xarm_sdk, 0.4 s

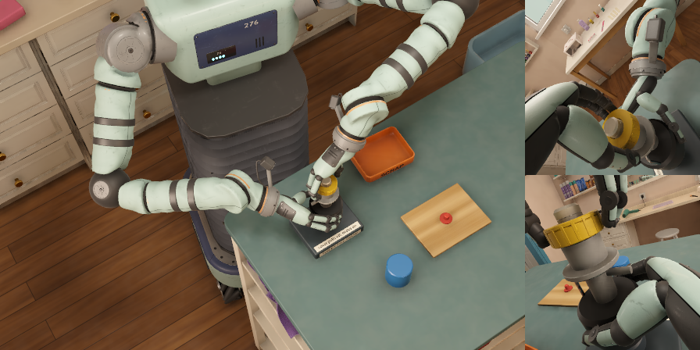R 471 64 96, -15 89 -42, 99 17 0, 62, tips 13 3 104, 17 77 105, 3 79 105. L 473 61 190, 1 2 -100, -42 91 1, 52, tips 13 -7 104, 18 -71 105, 4 -72 105. Camera 1239 -251 1565, -52 12 -85, 34 94 -7
right.set_servo_cartesian([470.7, 63.9, 96.4, 179.9, -64.9, 99.9])
right.set_gripper_position(658)
right.move_thumb(12.6, 2.8, 104.3)
right.move_index(17.1, 77.0, 105.2)
right.move_middle(3.3, 78.7, 105.3)
left.set_servo_cartesian([472.6, 60.7, 190.5, 179.2, 0.9, -155.3])
left.set_gripper_position(545)
left.move_thumb(12.8, -7.1, 104.4)
left.move_index(18.0, -70.9, 105.0)
left.move_middle(3.8, -71.8, 105.5)

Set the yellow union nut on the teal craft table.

right.set_servo_cartesian([471.5, 63.0, 96.7, 180.0, -65.0, 100.0])
right.set_gripper_position(506)
right.move_thumb(15.7, 53.8, 88.3)
right.move_index(16.6, 41.3, 99.3)
right.move_middle(3.2, 58.9, 103.0)
left.set_servo_cartesian([473.1, 59.9, 190.4, 180.1, -0.1, -191.4])
left.set_gripper_position(428)
left.move_thumb(12.9, -13.3, 104.4)
left.move_index(18.0, -67.0, 105.5)
left.move_middle(3.8, -65.5, 105.5)
